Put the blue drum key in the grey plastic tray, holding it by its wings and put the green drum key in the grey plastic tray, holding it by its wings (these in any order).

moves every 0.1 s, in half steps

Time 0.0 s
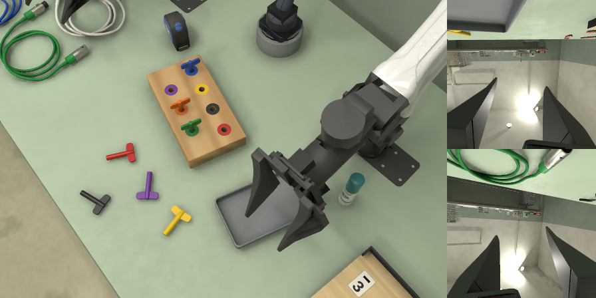C563 R410671411454540421589521459075 L514672302427522436561478424075

L500500500500500500460
L495496511502500500460
L488490525504502498460
L479482548508504497479
L469474569514506495500
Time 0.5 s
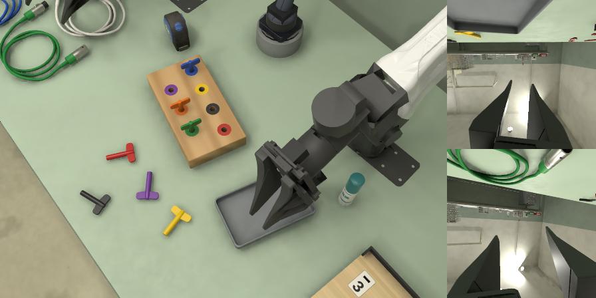C563 R410671411454540421589521459075 L511672309426527438559480422030

L459474591519510492500
L458480601521510490500
L457490607525510487500
L457498609524510483500
L459504607522510482500
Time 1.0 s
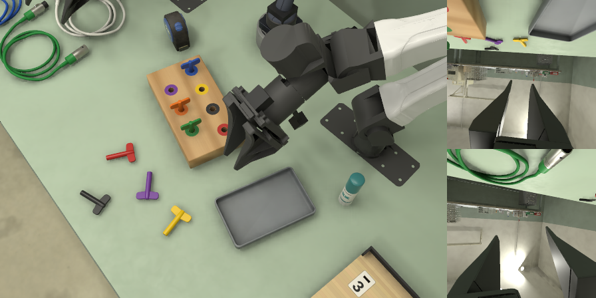C563 R410671411454540421589521459075 L500669334425546452550492414030

L459510607522510482500
L456516605520508484500
L458524597517506486500
L463530574513504487500
L473534547507502489500
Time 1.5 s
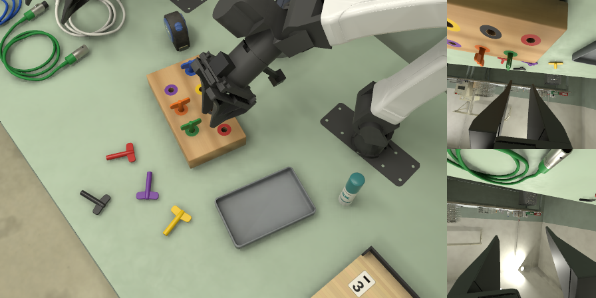C563 R410671411454540421589521459075 L490675357429561465544500410030

L484524524503502494500
L491512511
hold
hold
hold
L489506507502500504500
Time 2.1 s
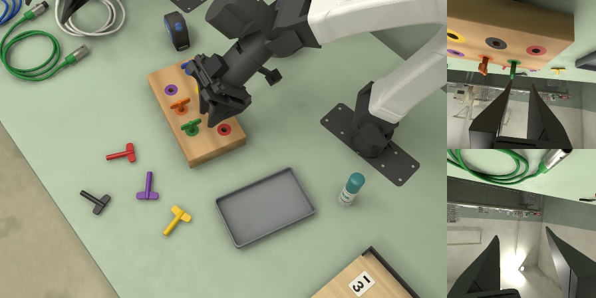C563 R410671411454540421589521459075 L489678358431563466544499410030

L485518510
L481532512505502506500
L485542510
L489540509502502502500
L493532507
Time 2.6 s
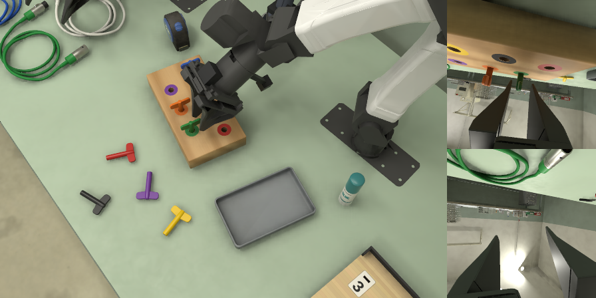C563 R410671411454540421589521459075 L485685360428561467543503410030

L496520504
hold
hold
hold
L502506502500502498470
hold
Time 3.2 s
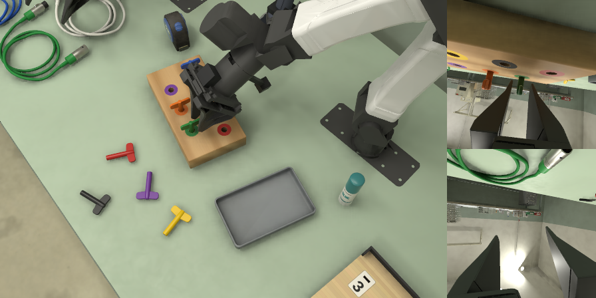C563 R410671411454540421589521459075 L485686360428561467543503410028

hold
hold
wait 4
L502490502
L502474502
L502450502
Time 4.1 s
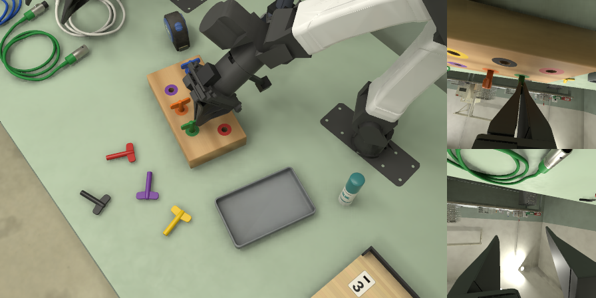C563 R410671411454540421589521459075 L485684360428562467543502410003

L504436500496504498500
L511442487487510493500
L519458470477516486500
L522472462472520483500
L522478458472520485500
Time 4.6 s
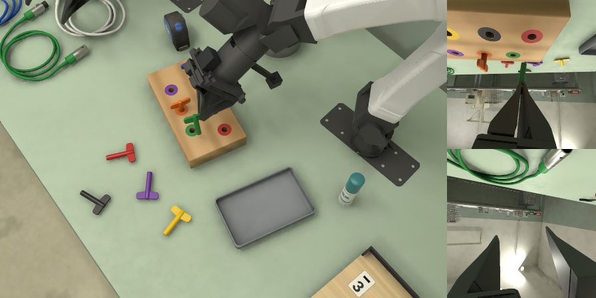C563 R410671411454540421589521459075 L488675355431564466534486407003

L518482458473520487500
L516486462473520487500
L518494464472520483500
L524502461472520481500
L524504461474520479500
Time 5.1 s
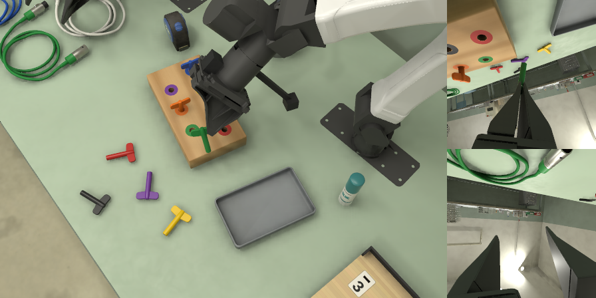C563 R410671411454540421589521459075 L492673346433564462514460409003

L524504463474520479500
L523504466474522481500
L523506468474522481500
L523506466474522479500
L521506466476522478500
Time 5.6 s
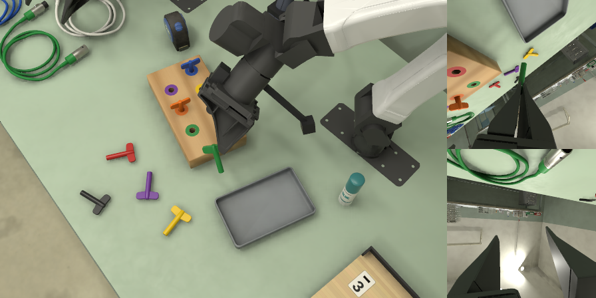C563 R410671411454540421589521459075 L497674338438567459489440420003

L521506466476522480500
L523508466476522478500
L523508466476522478500
L520508464478522480500
L520510462478522480500
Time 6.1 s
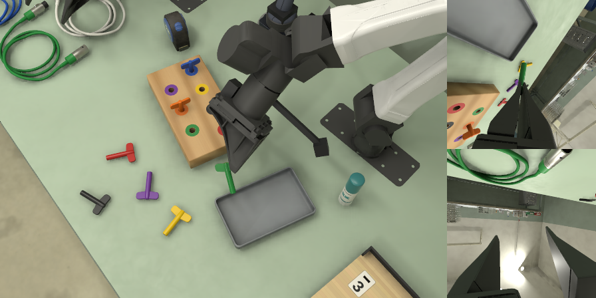C563 R410671411454540421589521459075 L503676329443569456463430438003

L520512460478524480500
L522516462478524480500
L522520462478522480500
L517526468480520482500
L512528475484516485500
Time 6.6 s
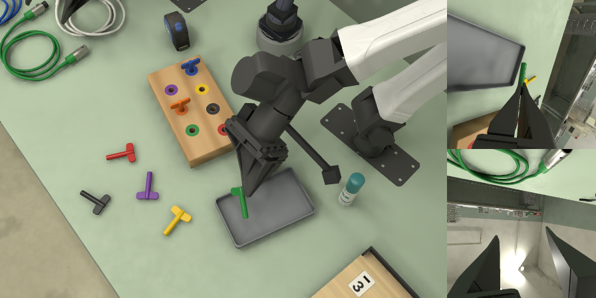C563 R410671411454540421589521459075 L508680320447571453440430461003

L505518487491510493500
hold
hold
hold
L498516498
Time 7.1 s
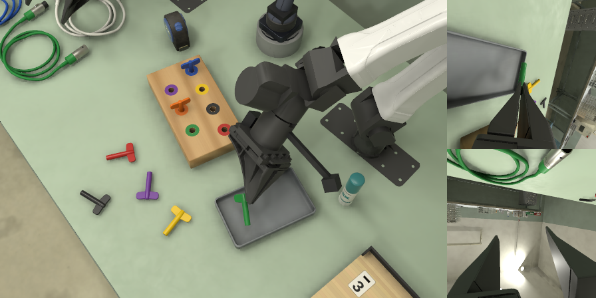C563 R410671411454540421589521459075 L509682319448571453436431466003

L498528500
L498538500
L496538500
L494532501
L496524500
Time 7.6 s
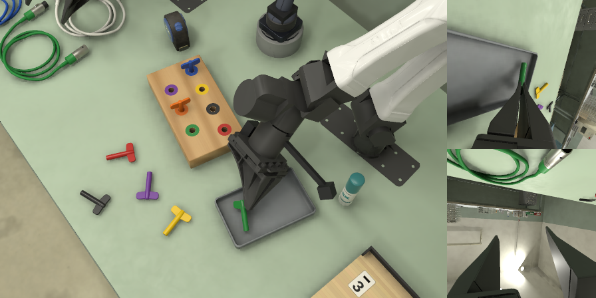C563 R410671411454540421589521459075 L508690319448571453436431467003

L498514500500500502500
hold
hold
L502504500500500500527
L502504500
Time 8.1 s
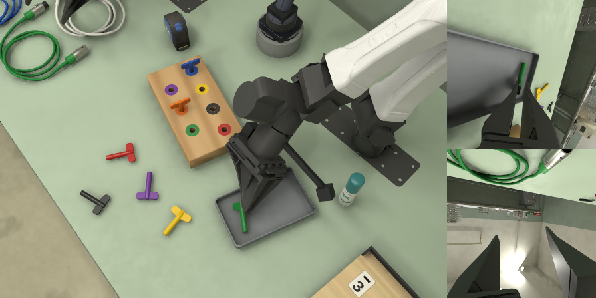C563 R410671411454540421589521459075 L508691319448571453436431467023

hold
hold
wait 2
L511492509
L518478520502500502500
L512462543509496509500
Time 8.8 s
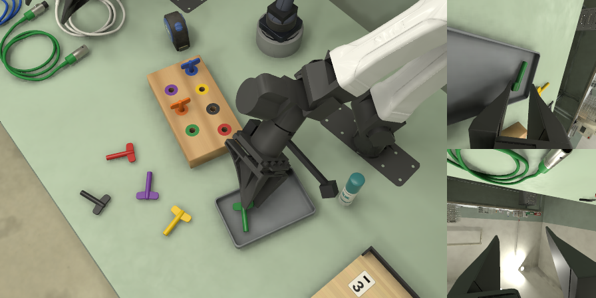C563 R410671411454540421589521459075 L510690321447571454436431466030

L494454563516490516500
L473454571521486524500
L463460572523484526500
L463470570525484524500
L467478568526484521500
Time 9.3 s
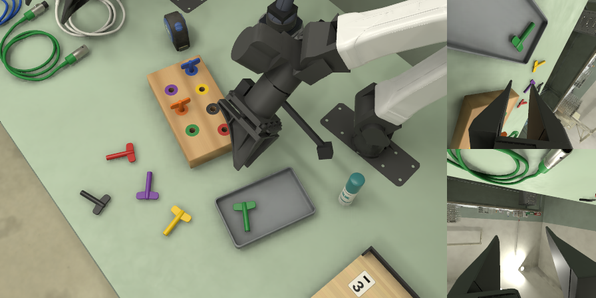C563 R410671411454540421589521459075 L505682336440569460451429449030

L468480564528486521500
L470482561528486521500
L472482561530486519500
L472484563532486519500
L472486561532486517500
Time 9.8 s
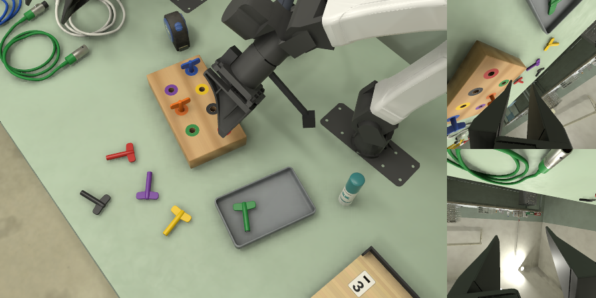C563 R410671411454540421589521459075 L498678351432567470471438427030

L472488563532488517500
L472486565534488517500
L475486569536488514500
L473486571538488514500
L475486575538488514500
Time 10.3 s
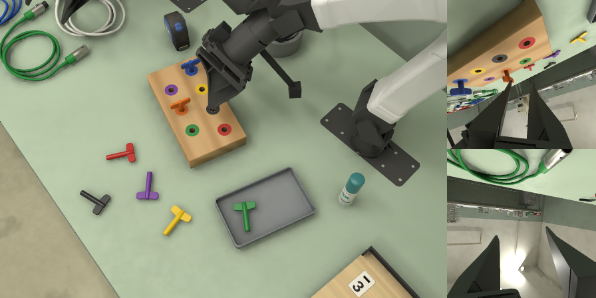C563 R410671411454540421589521459075 L492675368427565481489461409030

L478488577537490512500
L478490583537490512500
L481492586537490510500
L483498588537490508500
L485506574529492507500
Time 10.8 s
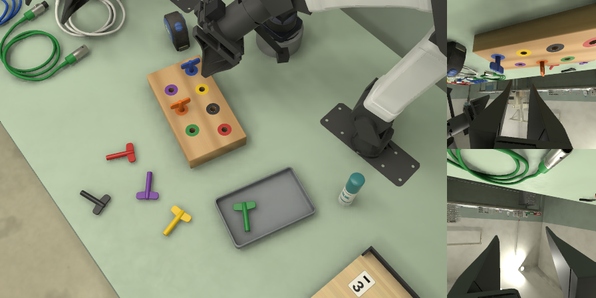C563 R410671411454540421589521459075 L488674387423563493501490400030

L487514554521496506500
L491510531512498503500
hold
hold
hold
L497516508502502502500
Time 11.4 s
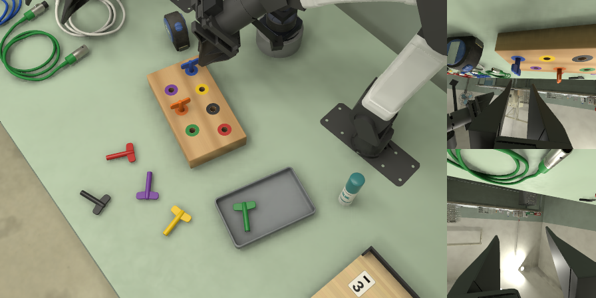C563 R410671411454540421589521459075 L487676393421561497504500400030

L495528511504502502500
L493540511504502502500
L493544511504502502500
L495542509504502502500
L497534506
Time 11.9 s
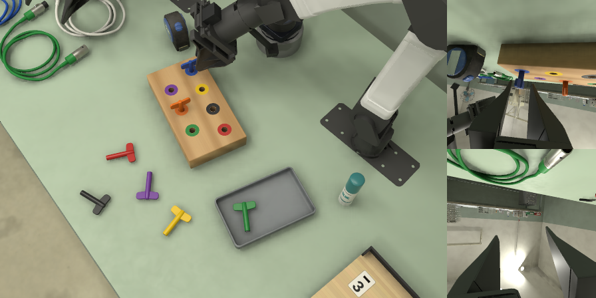C563 R410671411454540421589521459075 L484683395419559500503503400030

hold
L500512502
hold
hold
L502510500500500498470
L502510500
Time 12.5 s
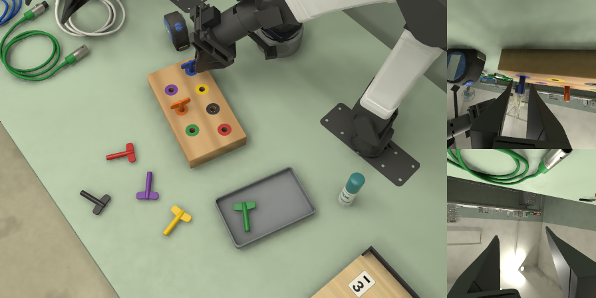C563 R410671411454540421589521459075 L484685396419559500503504400017

hold
hold
hold
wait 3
L502490500
L502470500
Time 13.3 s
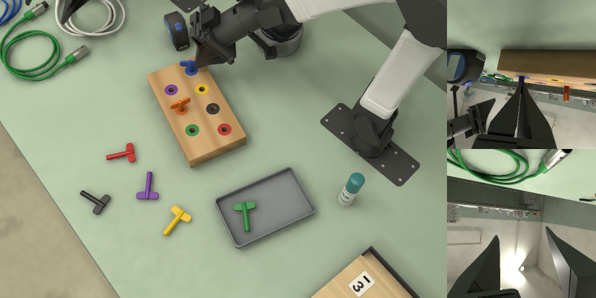C563 R410671411454540421589521459075 L484684395420559500503503400003

L504444498498500498500
L507428491494500501500
L518432462482498498500
L533448432467496495500
L541466424461494492500
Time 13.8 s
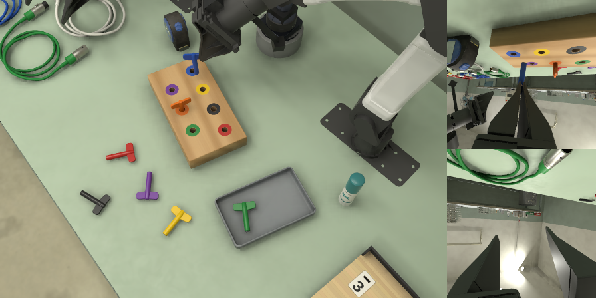C563 R410671411454540421589521459075 L488673389422562492503491400003

L540476422461494490500
L535482428465494489500
L533484430465496488500
L531488431464496486500
L531490431466496481500
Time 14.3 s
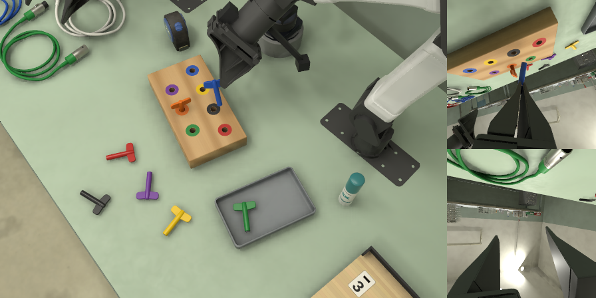C563 R410671411454540421589521459075 L498672371432566468503459409003

L531494431468494479500
L531496431470494477500
L531498432469496475500
L533500432471498473500
L535506430473498469500
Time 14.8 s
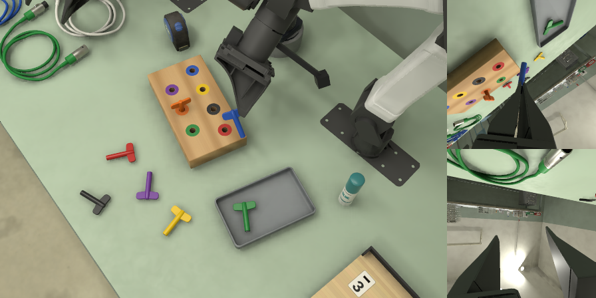C563 R410671411454540421589521459075 L507673355447569450494438421003

L539512426474498466500
L544516421476498462500
L548518421478498460500
L550524417482500460500
L548532419488500463500
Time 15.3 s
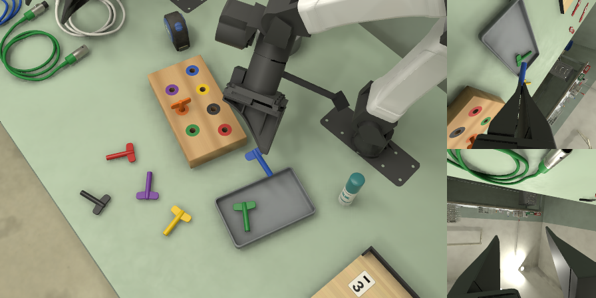C563 R410671411454540421589521459075 L515676339467571438476430432003

L540536436493500471500
L526532459496500480500
L514522478
hold
hold
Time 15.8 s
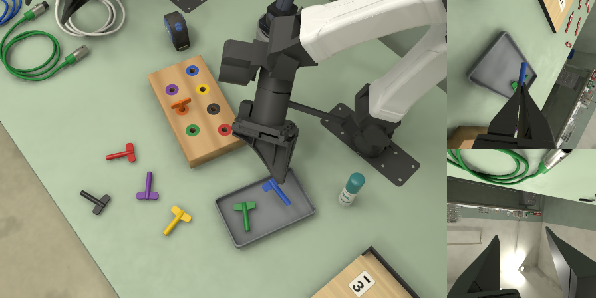C563 R410671411454540421589521459075 L522682327480573434464432436003

L502504498
L502506498
L502516498
L500530500
L500540500
L502542500
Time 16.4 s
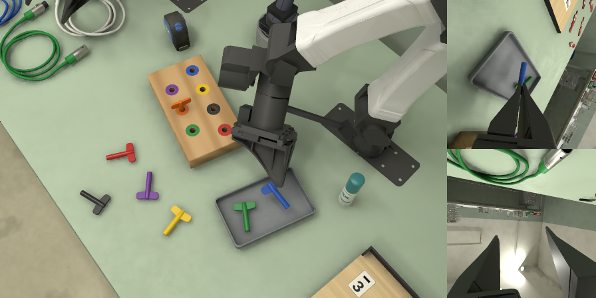C563 R410671411454540421589521459075 L522687327480573434464432436003

L502534500
L502524500
L500516498
L502510498
hold
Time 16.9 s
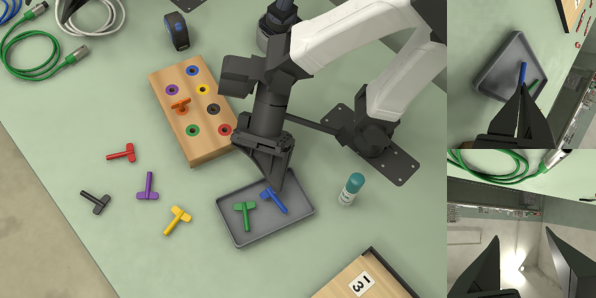C563 R410671411454540421589521459075 L521691327480573434464432436003

L504504500
L504504500500500496527
hold
hold
hold
L502500502
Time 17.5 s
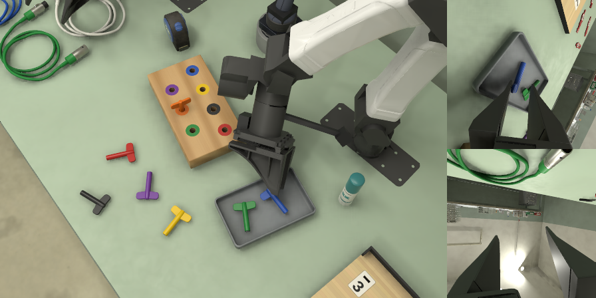C563 R410671411454540421589521459075 L522692327481573434463432436030

L505488510
L508472519
L507440529
L503412530500500504500
L503394526
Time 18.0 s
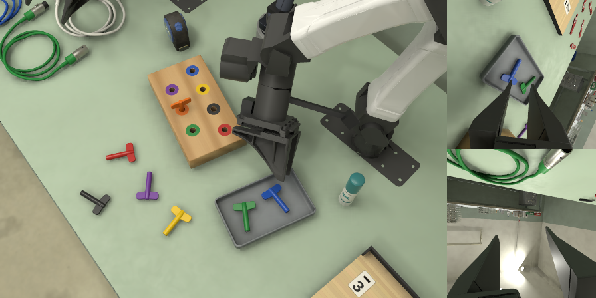C563 R410671411454540421589521459075 L524682332482574435462434436030

L504394518
L505414512
L503436508
L500464504
L498480502
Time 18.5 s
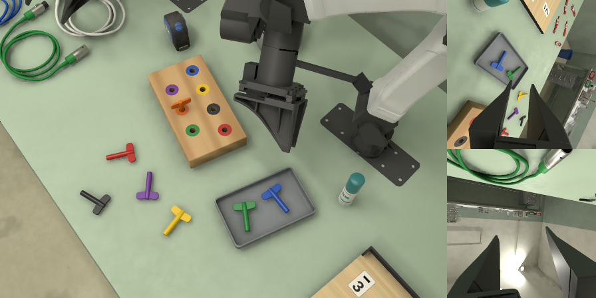C563 R410671411454540421589521459075 L525665335482574435462434435030

hold
hold
hold
hold
hold
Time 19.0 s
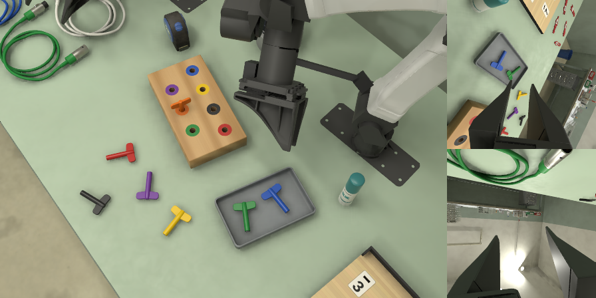C563 R410671411454540421589521459075 L525665335482574435462434435030

hold
hold
hold
hold
hold
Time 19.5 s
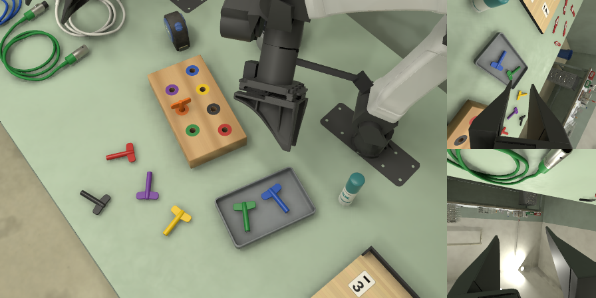C563 R410671411454540421589521459075 L525665335482574435462434435030

done
